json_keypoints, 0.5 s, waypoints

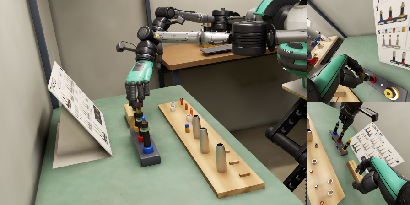R 530 -288 182, 0 0 -100, 85 52 0, 29, tips 15 25 124, 23 69 126, 6 69 125, -10 40 66, -21 39 59. L 649 2 142, 1 0 -100, -59 -81 -1, 10, tips 14 -33 125, 24 -57 126, 6 -58 126, -10 -40 66, -21 -39 59. Base. Camera 774 1106 519, -15 -93 -32, -97 20 -12
{"right": {"points": [530.2, -288.7, 302.3, 509.5, -301.0, 182.3, 551.2, -275.6, 182.4], "thumb": [15.2, 24.8, 124.3], "index": [23.5, 68.5, 125.7], "middle": [6.0, 68.8, 124.9], "ring": [-9.5, 40.1, 65.6], "little": [-21.2, 39.3, 59.2]}, "left": {"points": [648.2, 1.4, 262.2, 640.2, -10.3, 142.1, 657.6, 13.8, 142.3], "thumb": [13.7, -32.8, 124.7], "index": [24.2, -56.9, 125.9], "middle": [6.3, -58.0, 126.2], "ring": [-9.7, -39.9, 66.0], "little": [-21.2, -39.3, 59.2]}, "base": [0.0, 0.0, 0.000]}

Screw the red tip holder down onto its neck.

{"right": {"points": [530.3, -288.4, 302.4, 509.5, -300.7, 182.4, 551.4, -275.3, 182.5], "thumb": [15.3, 24.6, 124.4], "index": [23.3, 68.5, 125.7], "middle": [6.0, 68.9, 124.9], "ring": [-9.6, 40.3, 66.0], "little": [-20.9, 39.2, 59.2]}, "left": {"points": [648.0, 1.5, 261.5, 641.8, -6.1, 141.4, 654.0, 9.8, 141.5], "thumb": [15.4, -45.1, 121.4], "index": [22.5, -50.5, 123.2], "middle": [6.4, -51.9, 123.8], "ring": [-9.7, -39.9, 63.0], "little": [-20.2, -39.3, 56.1]}}
